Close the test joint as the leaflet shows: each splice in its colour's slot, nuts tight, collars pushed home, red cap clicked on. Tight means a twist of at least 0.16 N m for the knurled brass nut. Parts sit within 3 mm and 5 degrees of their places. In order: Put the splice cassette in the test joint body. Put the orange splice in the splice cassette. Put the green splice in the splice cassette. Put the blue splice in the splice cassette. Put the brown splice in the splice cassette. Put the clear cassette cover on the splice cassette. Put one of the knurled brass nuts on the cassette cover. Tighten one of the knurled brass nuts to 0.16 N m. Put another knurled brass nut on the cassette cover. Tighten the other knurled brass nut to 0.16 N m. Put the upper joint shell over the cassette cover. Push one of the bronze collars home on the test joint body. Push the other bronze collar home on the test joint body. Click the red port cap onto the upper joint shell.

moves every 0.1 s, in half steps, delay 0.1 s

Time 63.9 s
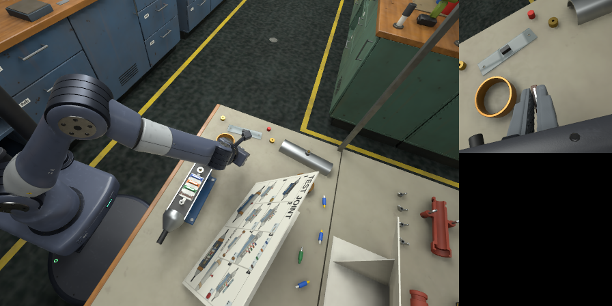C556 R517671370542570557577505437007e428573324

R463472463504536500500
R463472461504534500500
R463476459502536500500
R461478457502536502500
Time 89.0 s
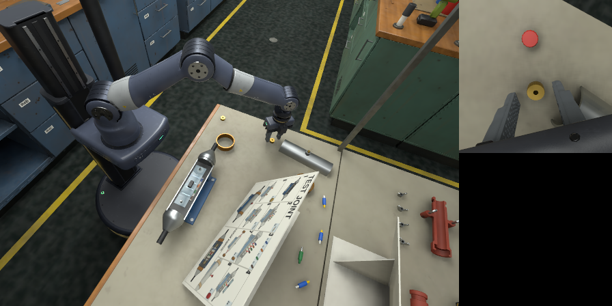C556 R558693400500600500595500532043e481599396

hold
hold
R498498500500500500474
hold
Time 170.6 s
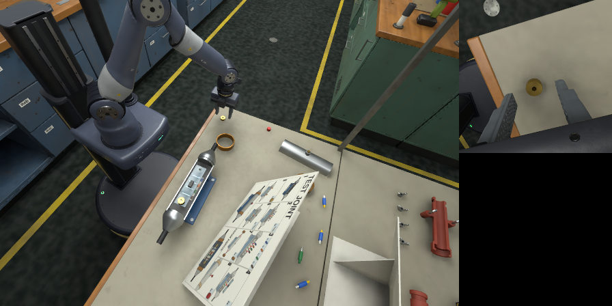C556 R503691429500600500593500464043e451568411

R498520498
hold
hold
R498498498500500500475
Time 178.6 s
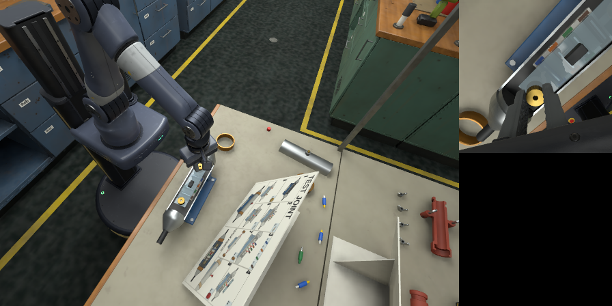C556 R483670348501600500421501439021e427556379

R498508500
hold
hold
hold
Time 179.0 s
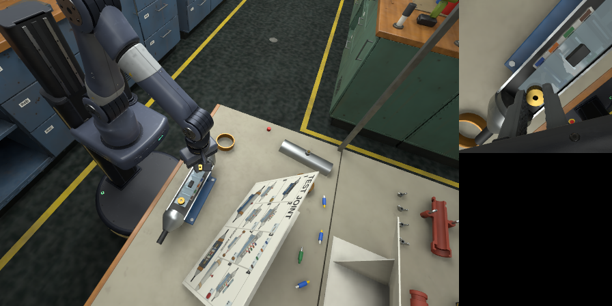C556 R483671348501600500421501439021e427556379

hold
hold
hold
hold
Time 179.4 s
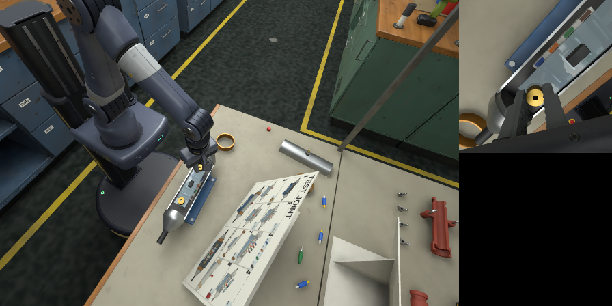C556 R483671348501600500421501439021e427556379

hold
hold
hold
hold
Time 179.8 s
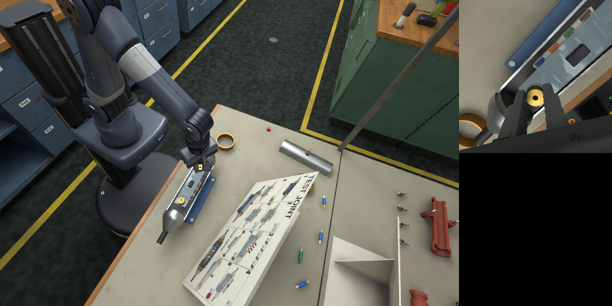C556 R483671348501600500421501439021e427556379

hold
hold
hold
R500502500500548500500
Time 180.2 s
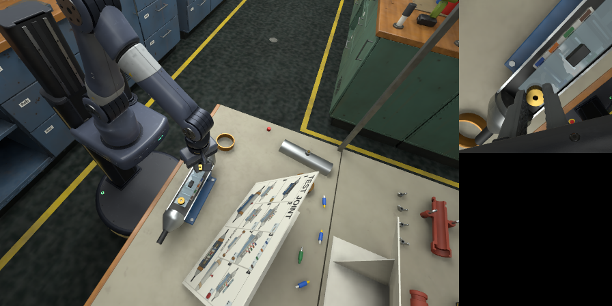C556 R483671348501600500421501439021e427556379

R500502500502594500500
R498502500502610500500
R498502500500612500500
R498502500500612500500
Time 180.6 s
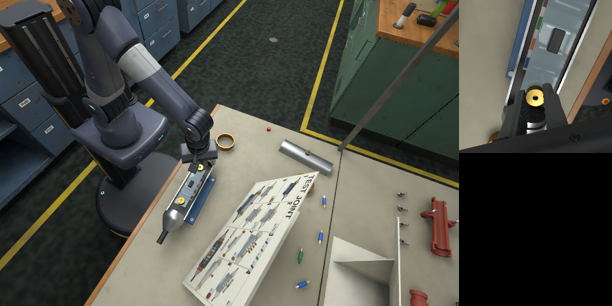C556 R483671348501600500400501500021e427556379

R498502500502612500500
R498502500502614500500
R498502500502614500500
R498502500502612500500
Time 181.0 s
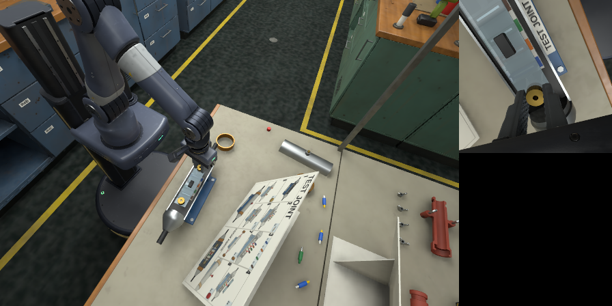C556 R483671348501600500432501574021e427556379

R498502500502614500500
R498502500502614502500
R498502500502612502500
R498502500502612500500
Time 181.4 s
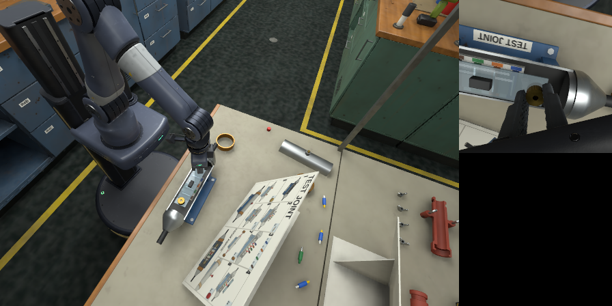C556 R483671348501600500510500599021e427556379

R498502500502610500500
R498502500502612500500
R498502500502612500500
R498502500502612500500
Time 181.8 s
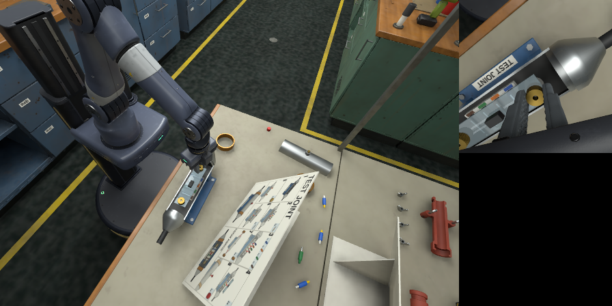C556 R483671348501600500580500560021e427556379

R498502500502612500500
R498502500502612500500
R500502500502614500500
R500502500502612500500
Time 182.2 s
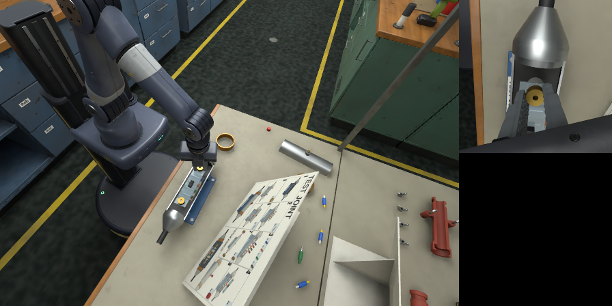C556 R483671348500600500598500480021e427556378

R500502500502612500500
R498502500502614500500
R498502500502612500500
R498502500502612500500
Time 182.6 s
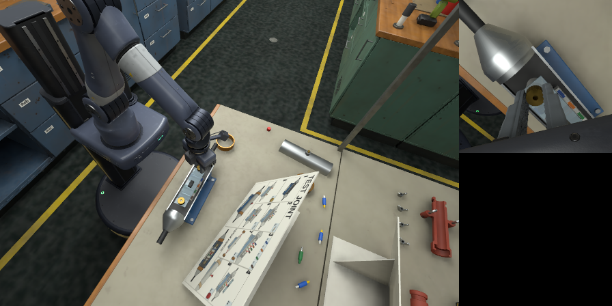C556 R483671348501600500551500414021e427556378

R498502500500604500500
R500502500500566500500
R500502500502524500500
hold
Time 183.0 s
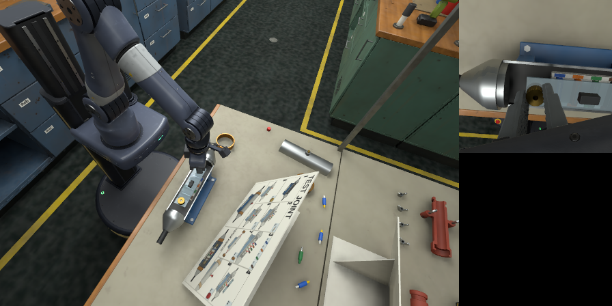C556 R483671348501600500494500400021e427556378

R500502500500502500500
hold
hold
hold
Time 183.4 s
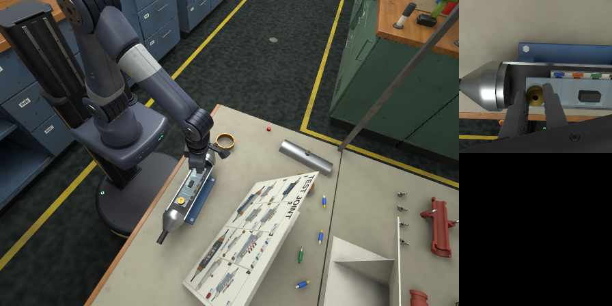C556 R483671348501600500493500400021e427556378

hold
hold
hold
R500502500500500500510
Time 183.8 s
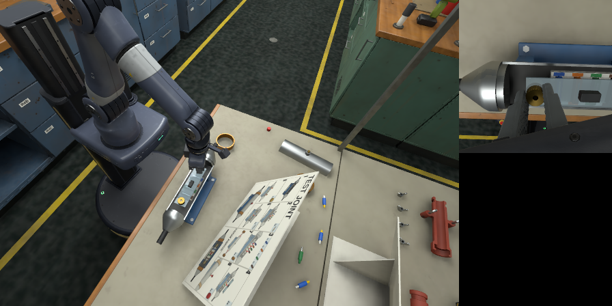C556 R483671348501600500493500400021e427556378

R500502500500500500507
hold
R498500500
hold
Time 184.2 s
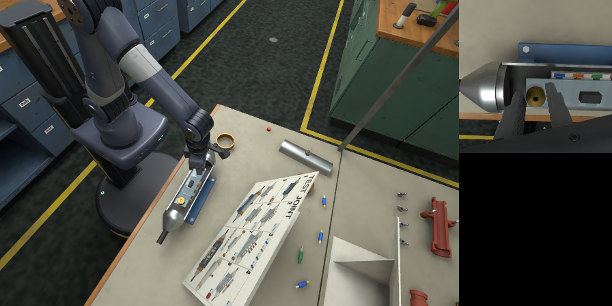C556 R483671348501600500493500400028e428556378

R498498500500470500500
R500498500500426500500
R500498498500398500500
R498500498500390500500
